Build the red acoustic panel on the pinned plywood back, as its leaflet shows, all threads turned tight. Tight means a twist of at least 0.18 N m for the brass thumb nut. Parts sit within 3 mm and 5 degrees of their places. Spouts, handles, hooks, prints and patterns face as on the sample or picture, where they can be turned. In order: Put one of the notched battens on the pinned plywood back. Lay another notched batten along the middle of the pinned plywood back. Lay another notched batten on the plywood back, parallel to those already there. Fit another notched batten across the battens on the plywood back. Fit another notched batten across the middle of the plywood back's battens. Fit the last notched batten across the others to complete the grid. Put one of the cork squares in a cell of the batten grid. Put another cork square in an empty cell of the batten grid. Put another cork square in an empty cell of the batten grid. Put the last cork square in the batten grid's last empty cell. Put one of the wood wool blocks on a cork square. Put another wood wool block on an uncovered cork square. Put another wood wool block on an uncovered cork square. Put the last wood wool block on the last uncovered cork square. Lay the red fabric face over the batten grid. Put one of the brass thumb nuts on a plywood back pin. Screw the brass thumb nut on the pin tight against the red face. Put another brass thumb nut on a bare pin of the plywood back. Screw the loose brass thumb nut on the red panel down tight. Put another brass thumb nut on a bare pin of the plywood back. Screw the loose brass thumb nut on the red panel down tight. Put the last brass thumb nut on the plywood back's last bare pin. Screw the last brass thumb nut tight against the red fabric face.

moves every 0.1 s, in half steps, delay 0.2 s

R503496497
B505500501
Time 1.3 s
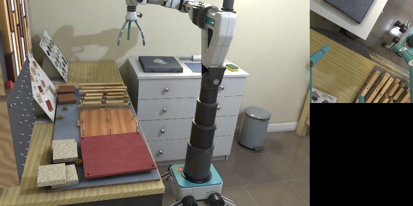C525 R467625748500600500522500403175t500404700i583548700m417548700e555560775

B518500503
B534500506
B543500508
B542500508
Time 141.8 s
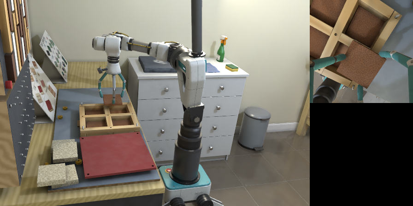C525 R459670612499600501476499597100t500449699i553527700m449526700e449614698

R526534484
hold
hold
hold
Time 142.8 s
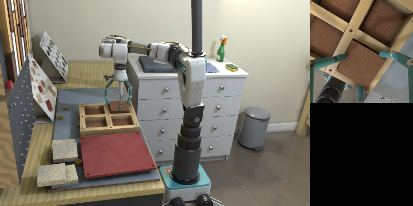C525 R465676608500600500476500597100t500449699i553527700m449526700e447617693

R503516495
R503512497t500499500i490499500m509498500
R503506497t500496500i494500500m505500500
R503502495t500495500i496501500m503502500
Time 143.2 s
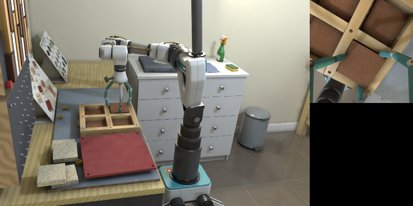C525 R465678608500600500476500597100t500449699i553527700m448526700e447618693

R504500492i496502500
R504500489i494501500m504502500
R505500488m504501500
R505498488500500500500i493500500m505500500
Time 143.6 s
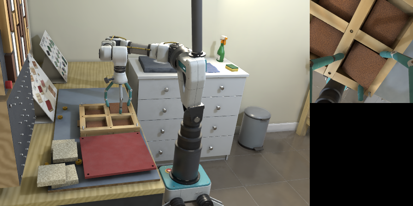C525 R465678607500600500476500597105t500444699i553529699m448529700e447618692

R505498488t500495500i496501500m502501500
Rt500492500i500503500m499503500
Rm498504500
R503498497i501502500
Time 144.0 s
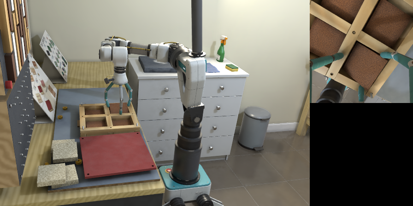C525 R466679605500600500476500597111t500439699i553532699m446531699e447618690

Rm499501500
Ri502501500m499499500
Ri502500500
Ri502499500
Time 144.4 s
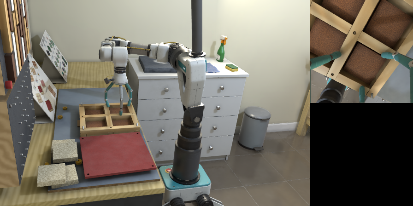C525 R466679605500600500476500597115t500436699i554533699m445533699e447618690

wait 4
R502500499
hold
hold
R504488502500504500500
R504480505500510500500
R505478509500522500500
R509484514500534500500
